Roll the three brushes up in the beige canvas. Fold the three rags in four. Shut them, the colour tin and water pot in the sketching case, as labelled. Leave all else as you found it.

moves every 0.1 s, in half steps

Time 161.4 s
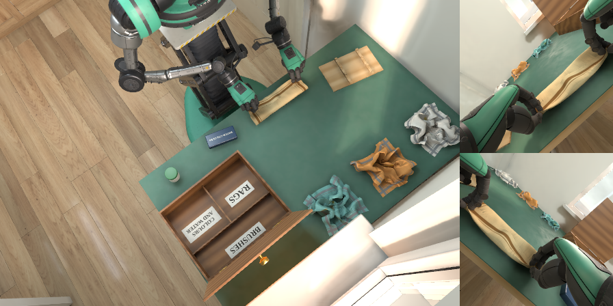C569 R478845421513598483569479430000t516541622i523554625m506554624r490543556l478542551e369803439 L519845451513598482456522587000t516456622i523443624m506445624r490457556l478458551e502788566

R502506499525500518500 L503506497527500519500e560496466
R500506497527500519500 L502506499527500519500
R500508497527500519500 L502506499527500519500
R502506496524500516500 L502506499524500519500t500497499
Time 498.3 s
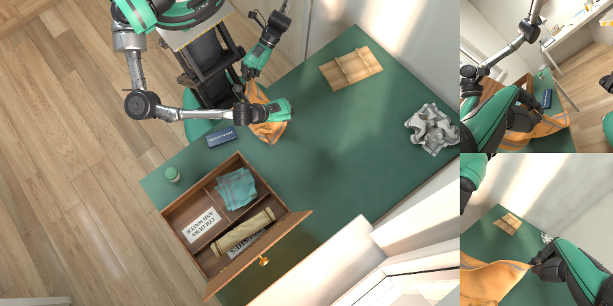C569 R509806393524597509590475535000t514547623i525550626m503544624r490543556l478542551e395770391 L478806434482597481567526569000t513456623i524449624m506446625r490457556l478458551e523792535

R527534519 L528534521e498490538
R527534519 L528536521
R527534519 L527536519
R527534519 L527536519
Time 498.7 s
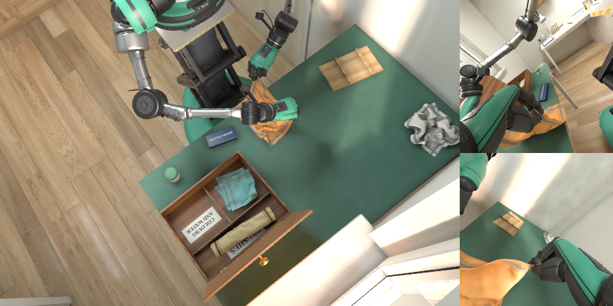C569 R515814397524597509590475535000t514547623i525550626m503544624r490543556l478542551e400773393 L484813438482596481567526569000t513456623i524449624m506446625r490457556l478458551e523790543

R525536521 L527536519
R527536519 L527536519
R527536519 L525536521500500497500
R527534519 L528536521
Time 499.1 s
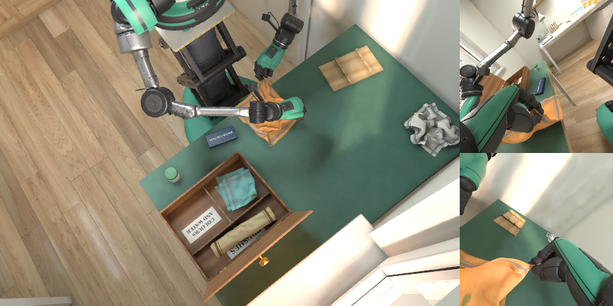C569 R520821401524597509590475535000t514547623i525550626m503544624r490543556l478542551e405776397 L489820442482597481567526570000t513456623i524449624m506446625r490457556l478458551e523787549

R527536519 L528536521
R528536521 L528534521
R528536521 L528534521
R528534521 L528536521
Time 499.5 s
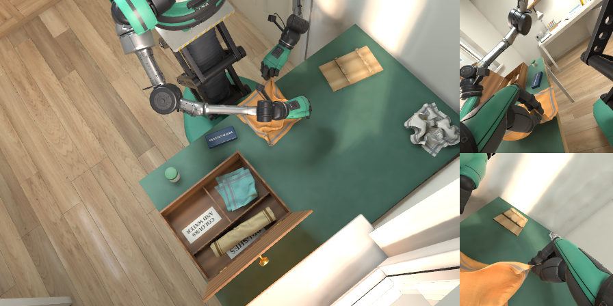C569 R526829405523597509590475535000t514547623i525550626m503544624r490543556l478542551e411779401 L495828446482597481567526570000t513456623i524449624m506446625r490457556l478458551e523785554

R528534521 L528536521
R528530521 L528530521
R528528521 L528526521
R528524521 L529524523
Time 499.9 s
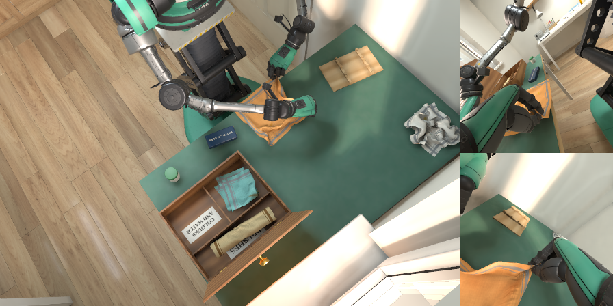C569 R532835409524597509590475535000t514547623i525550626m503544624r490543556l478542551e418780405 L501834451482597481567526570000t513456623i524449624m506446625r490457556l478458551e522783557

R529522523 L529522523
R528518521 L528518521
R527514519 L527514519
R527512519 L527512519
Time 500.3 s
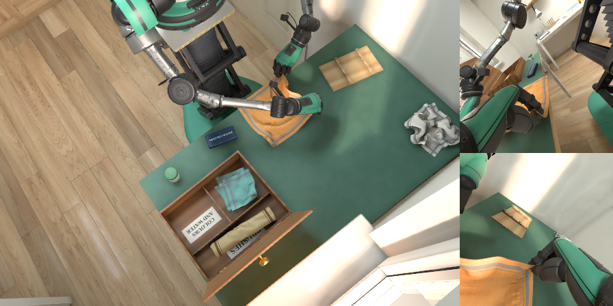C569 R537840414524597509590475535000t514547623i525550626m503544624r490543556l478542551e425781410 L507839455482597481567526570000t513456623i524449624m506446625r490457556l478458551e522781559

R525510518 L525510518
R516506513 L515506511
hold
hold
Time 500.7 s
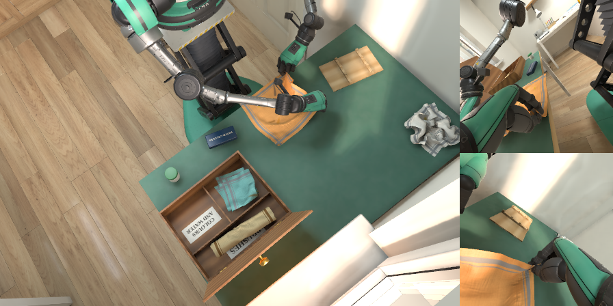C569 R541841416524597509590475535000t514547623i525550626m503544624r490543556l478542551e429780413 L510840457482597481567526570000t513456623i524449624m506446625r490457556l478458551e521780560

hold
L500500500
R499496498 L500498500
R495486494502500499500 L495486497
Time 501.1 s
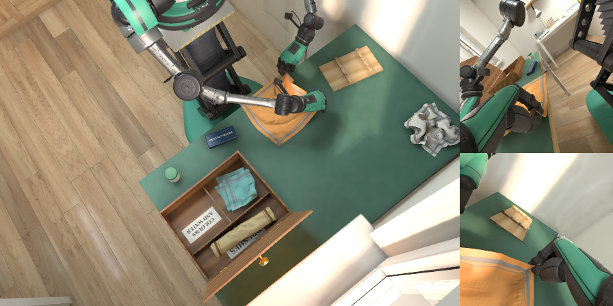C569 R541841416524597509590475535000t514547623i525550626m503544624r490543556l478542551e428780413 L510840457483597481567526570000t513456623i524449624m506446625r490457556l478458551e522780560

R489474491 L488474492503500497500
R487466487500500497500 L485468489
R484466487 L483466488505500496500
R480468483500500497500 L477466485506500495500
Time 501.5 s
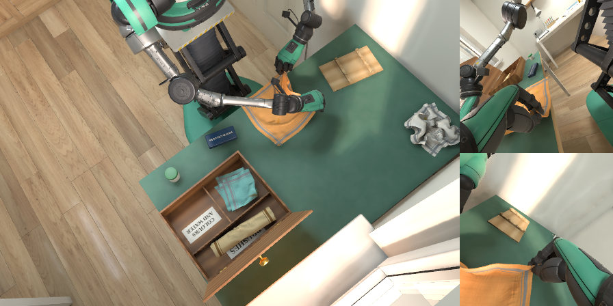C569 R538835414525596509590473534000t514547623i525550626m503544624r490543556l478542551e424780409 L508834456484597483567523570000t513456623i524449624m506446625r490457556l478458551e524779560

R476468478 L472468479506500492500
R474468475503500497500 L470468476508500494500
R473470473503500497500 L470470476508500494500
R471480475502500496500 L470476476508500494500
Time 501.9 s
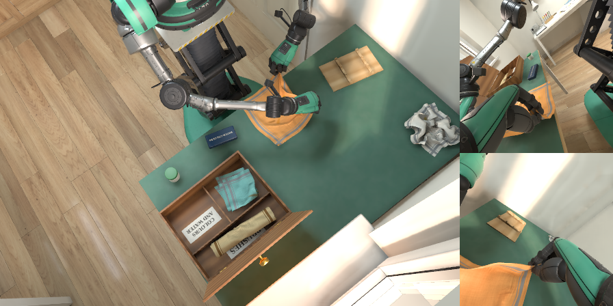C569 R533829409527596510589471534000t514547623i525550626m503544624r490543556l478542551e418779404 L502828451489599489569515571000t513456623i524449624m506445625r490457556l478458551e526779555

R471486475502500496500 L467484476506500492500
R471488475502498496500 L467488476506500492500
R471488475 L468488477508500494500
R471490475502500496500 L470488476508500494500
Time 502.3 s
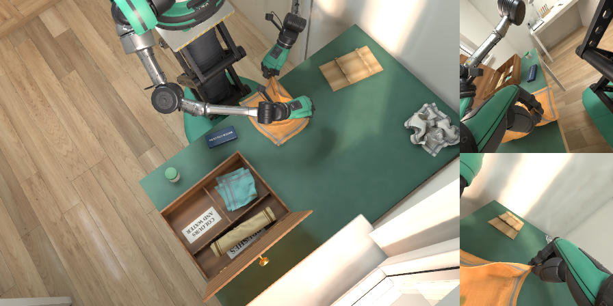C569 R528826404530595511588468534000t514547623i525550626m503544624r490543556l478542551e411779401 L496825447495600494569508572000t513456623i524449624m506445625r490457556l478458551e527784548

R471492475 L470490476509500492500
R470500476503500497500 L467498476508500491500
R471504477 L467504476506500492500
R468510477500500497500 L468510477508500494500t504485494
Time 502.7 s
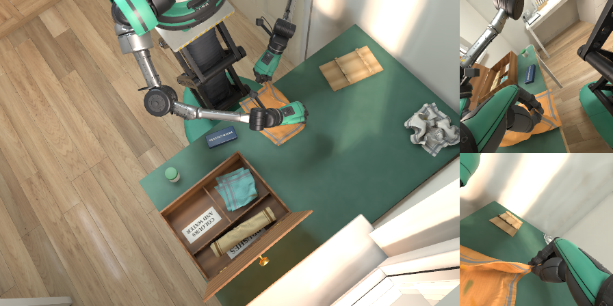C569 R522825399532594512588466534000t514547623i525550626m503544624r490543556l478542551e405780399 L490824443500600499570500572000t513456623i524449624m506445625r490457556l478458551e526789538

R468510477502500496500 L468510477508500494500
R468512477502500496500 L468510477509500492500
R471512477502500496500 L470510476508500491500
R472516479 L472514479506500492500
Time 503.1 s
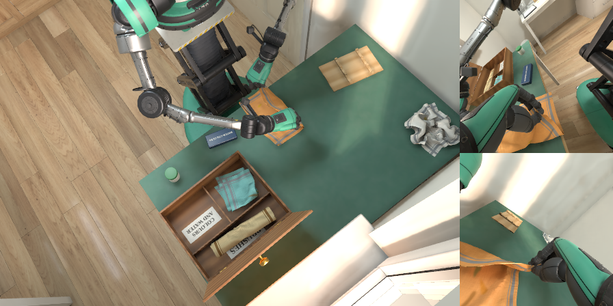C569 R515828394534593513587463533000t514547623i525550626m503544624r490543556l478542551e399782399 L483827438506600506569491572000t513455623i524448624m506445625r490457556l478458551e523794528

R473518481500500497500 L473518481506500495500
R476522484 L475522482506500495500
R476522484500500497500 L475522482506500495500
R475524482 L475522482506500495500
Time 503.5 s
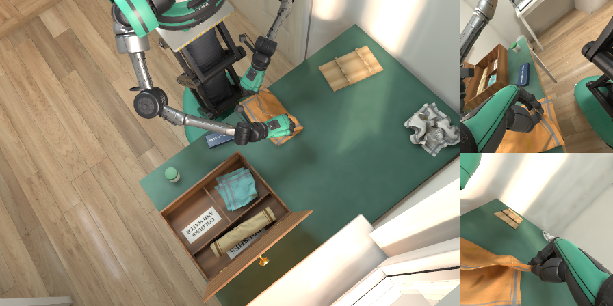C569 R510832391536592513586461533000t514547623i525550626m503544624r490543556l478542551e395784400 L478831434510599511569485571000t513455623i524448624m506445625r490457556l478458551e519797521

R475524482503500497500 L475524482506500495500
R479526484 L477526482505500493500
R480530485500500497500 L479530484505500493500
R480532485500498497500 L480532485503500495500
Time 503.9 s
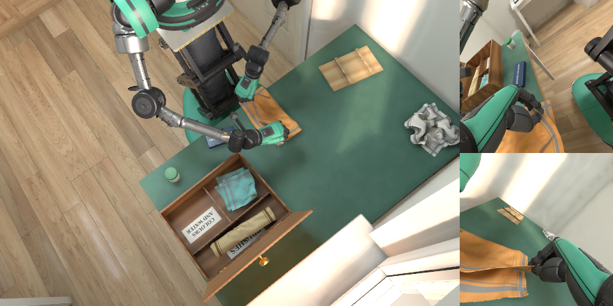C569 R505837387538591514585459533000t514547623i525550626m503544624r490543556l478542551e393786402 L473837430515598515568479570000t513455623i524448624m506445625r490457556l478458551e516799515

R480532485 L480530485505500496500
R485526489502500499500 L485526489
R489522493 L489522493503500497500
R492520494 L491522495
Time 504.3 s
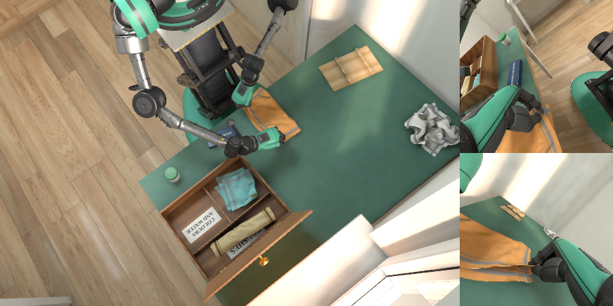C569 R502843385539591515585458532000t514547623i525550626m503544624r490543556l478542551e393788403 L470842428517597518568476570000t513455623i524448624m506445625r490457556l478458551e513801511

R493520495499500498500 L492518494500500497500
R496512498 L495512497
hold
hold
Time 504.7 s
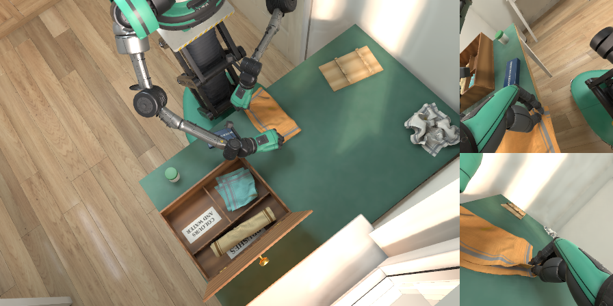C569 R501846384540591515585458533000t514547623i525550626m503544624r490543556l478542551e393789404 L469845427518597518567475570000t513455623i524448624m506445625r490457556l478458551e511801510

R500500500
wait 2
R499498498 L497500503
R497498497t503517493 L494500502t504486494i498507497
Rt503510495i497494497m502499498r500499502l500499501 Lt503492497i499503499m500506497r500501502l500501501
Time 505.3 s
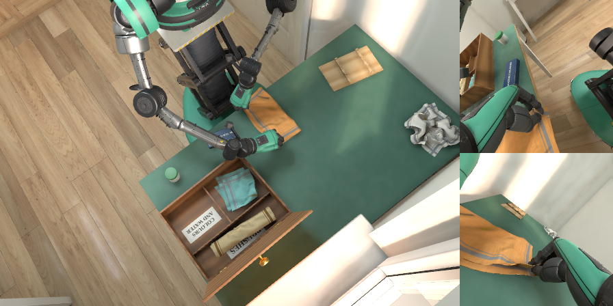C569 R501846384540591515585458533000t514547624i525550626m503544624r490543556l478542551e393789404 L468845428518597518567475570000t513455623i524448624m506445625r490457556l478458551e511801510

Rt502495500i499505500m503509501r500499504l500499503 L497498500t502504500i500495500m500498499r500501504l501502505
Rt501486501i499506499m503517502r500497507l501497506 Lt502512502i500490501m500493500r500504507l500501506
Rt501483501i500513500m501516502r500498508l501498507 Lt501514502i500490501m500493500r500502508l501502507
R500500500t500481502i498507497m501512502 Lt500512502
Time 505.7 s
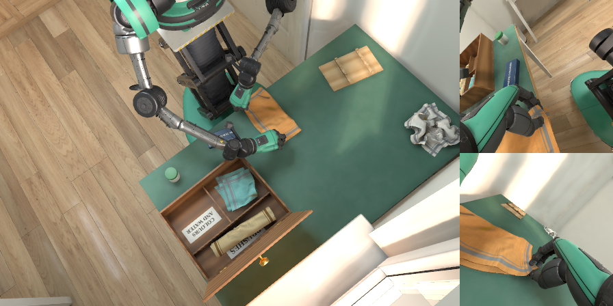C569 R501846384540591515585458533009t515534624i524558625m506559625r490540564l479539558e393789404 L468845428518597518567475570013t515466624i524438625m506438625r490460564l478461558e511801510

Rt500492500i499509499m500505500r500500502 Lt500505500i500498500m500498500
Rt500499500i500503500r500500501l500500501 Lt500501500l500500501
Rr500500501 Lr500500501
hold
Rt500501500
hold
R499498498
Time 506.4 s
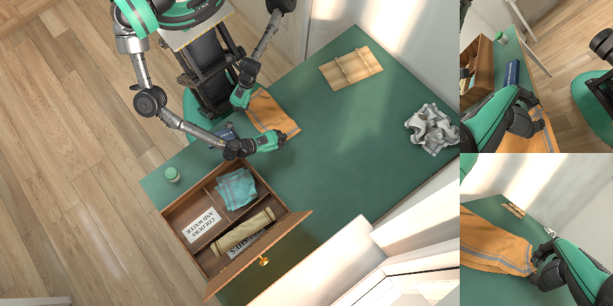C569 R501846384540591515585458533017t515531624i524563625m506562625r490540566l479539559e393789404 L468845428518597518567475570016t515469624i524438625m506437625r490460566l478461560e511801510

R493496495 L495496497
R488490492 L488490492
R485484489 L483484488
R484476487 L483476488
